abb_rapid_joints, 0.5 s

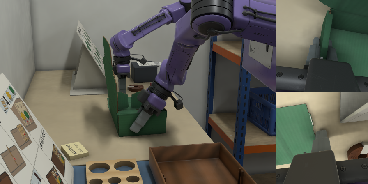R joints 104 53 53 83 -56 -77 37, 554 -362 19, 0 0 -100, 16 -99 0, 0. L joints 108 11 50 107 -101 -73 138, 514 38 30, 57 9 -82, 15 -99 0, 13. Torso joints 736. Base. Camera 546 1136 484, -4 -95 -30, -100 4 0
T_ROB_R: MoveAbsJ [103.6,52.8,52.9,82.7,-55.8,-77.1,37.1], vmax, fine, tool0;
T_ROB_R: g_MoveTo 0.0;
T_ROB_L: MoveAbsJ [108.4,11.3,50.4,107.4,-100.9,-73.0,138.5], vmax, fine, tool0;
T_ROB_L: g_MoveTo 13.4;
Set_torso [736.1];
Set_base [0.0,0.0,0.0];

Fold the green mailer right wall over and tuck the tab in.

T_ROB_R: MoveAbsJ [101.9,52.1,54.3,83.5,-57.2,-76.9,39.1], vmax, fine, tool0;
T_ROB_L: MoveAbsJ [107.6,11.1,50.0,107.5,-102.9,-73.9,140.4], vmax, fine, tool0;
T_ROB_L: g_MoveTo 0.0;
Set_torso [733.9];
